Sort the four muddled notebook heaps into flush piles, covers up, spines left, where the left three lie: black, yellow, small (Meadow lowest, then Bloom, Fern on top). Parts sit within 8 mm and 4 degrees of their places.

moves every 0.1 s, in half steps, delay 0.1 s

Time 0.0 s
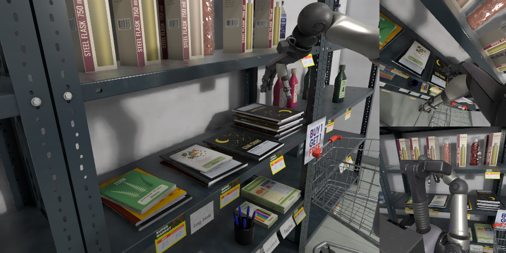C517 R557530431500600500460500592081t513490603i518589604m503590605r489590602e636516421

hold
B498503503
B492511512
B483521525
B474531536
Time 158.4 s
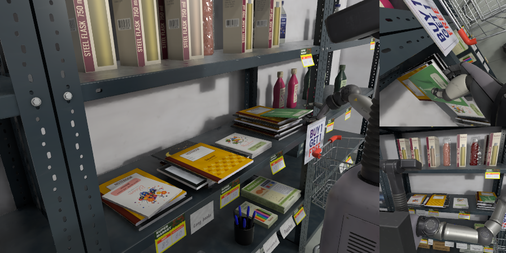C517 R626576542430500571500600499028t513521604i518562605m504562605r489561602e663580441

Ri500498501r500499501
Rm500498500
R498502499494498493500i500498501
R496506500487498484500
R492512504474500473500i500499500
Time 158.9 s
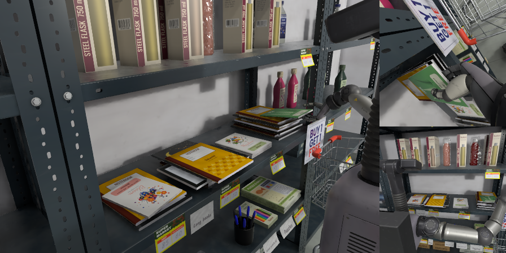C517 R626576542430501571500600499028t513520604i517560605m503560605r489560603e663580441

R489516507465500463500
R488520508459500457500
R488520508457500456500
R489516507463500461500
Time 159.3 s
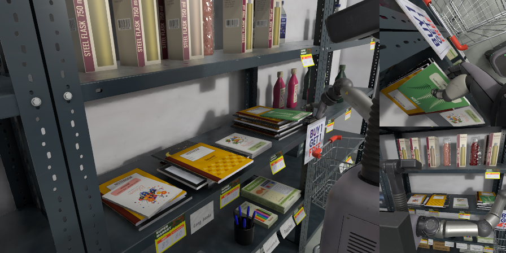C517 R625580543432527568519596480027t513520604i518559605m503559605r489560603e656573448

R490510503473502471500r500500499
R499504497483502483500
R505502491m500501500
R515500484499500497500
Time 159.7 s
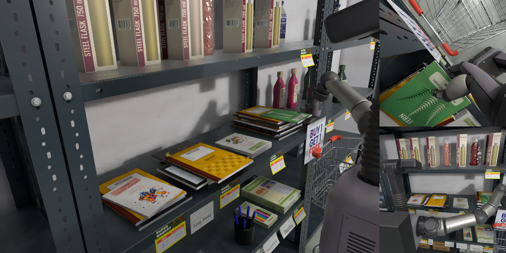C517 R624583544439552560536586463026t513520604i518559605m503559605r489559602e645566455

R518498479
R515498482
hold
hold
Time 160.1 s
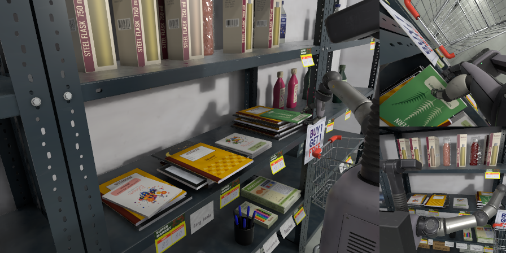C517 R627583541440553560537585463027t513520604i518559605m503559605r489560602e648567453

hold
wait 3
R496496499
hold
hold
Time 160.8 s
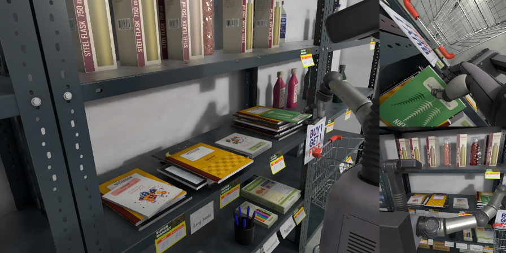C517 R627583541440553560537585463027t513520604i518559605m503559605r489560602e648567453

R499498497
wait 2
R509498488
R518492475
R525462450507500509500
R520428429515500516500
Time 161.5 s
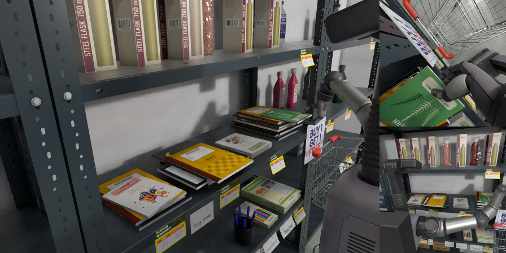C517 R628583539440553560537585463027t513520604i518559605m503559605r489560602e650568452

R503404429521500523500
R485402443523500524500
R478430466517500517500
R485462484
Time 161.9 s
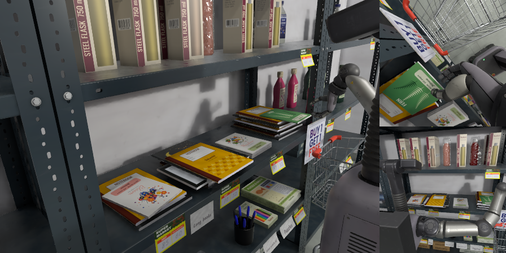C517 R630569529435539565527592472027t513520604i518559605m503559605r489560602e658573446

hold
hold
hold
R476502478
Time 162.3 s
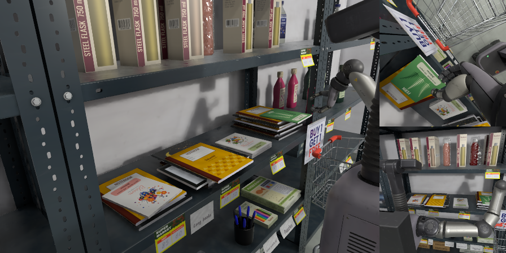C517 R628564527434534567524594476027t513520604i518559605m503559605r489560602e659574446

R452504456
R426506434
R412508420
R400510409
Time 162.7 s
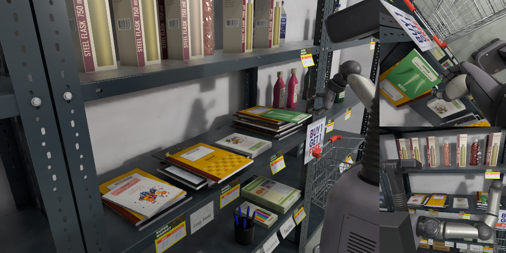C517 R622565521434534567524594476027t513520604i518559605m503559605r489560602e661576444

R390512399
R381512389
R371512381
R363514374
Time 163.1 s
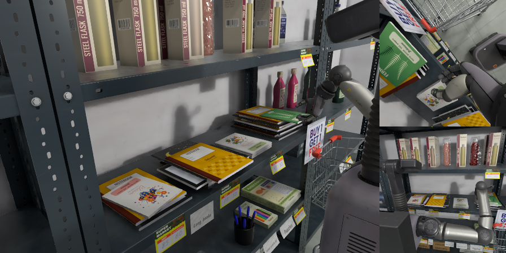C517 R604567505434534567524594476027t513520604i518559605m503559605r489560602e663580442

R357514368
R352516364
R349516360
R346518357e405416559
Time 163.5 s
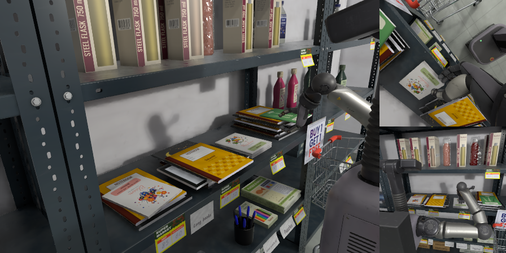C517 R580569484434534567524594476027t513520604i518559605m503559605r489560602e659574446

R343518354
R341518353
R341516355
R345516356
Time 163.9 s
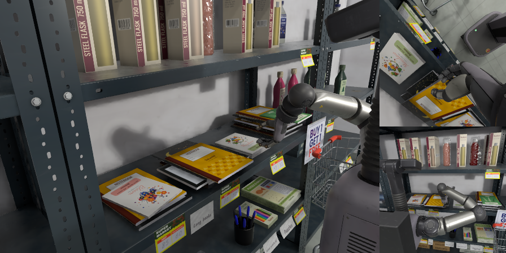C517 R553572460434534567524594476027t513520604i518559605m503559605r489560602e639559456

R348516358
R351516361e300432459
R356514365e309450439
R362514372e323468425
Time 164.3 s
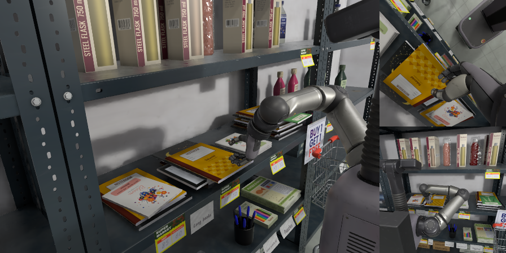C517 R527575436434534567524594476027t513520604i518559605m503559605r489560602e606542455

R369514376
R379512384
R388512394
R399510405
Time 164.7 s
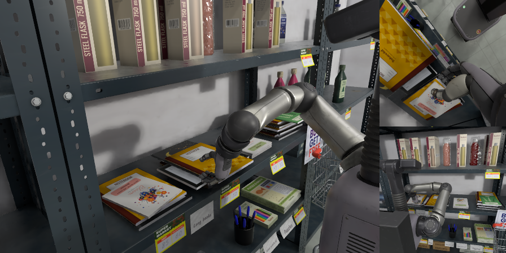C517 R505578416434534567524594476027t513520604i518559605m503559605r489560602e577537442

R411510418
R426508430
R440506443
R462502464
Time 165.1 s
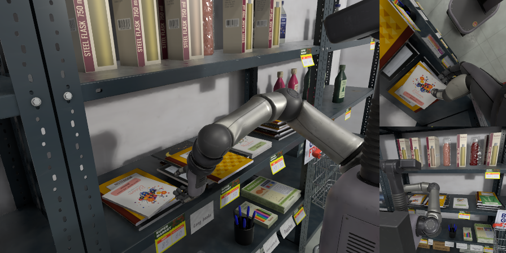C517 R489580401434534567524594476027t513520604i518559605m503559605r489560602e562538427

hold
hold
hold
R501498498500498500500
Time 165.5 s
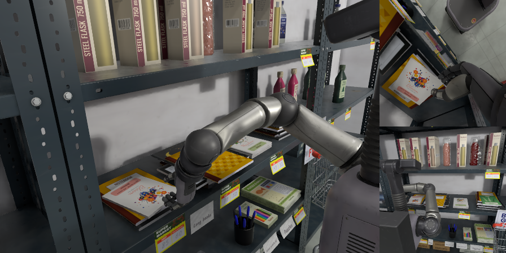C517 R484580397434534567524594476027t513520604i518559605m503559605r489560602e558540422

hold
R508500490
R523500479
R534500466
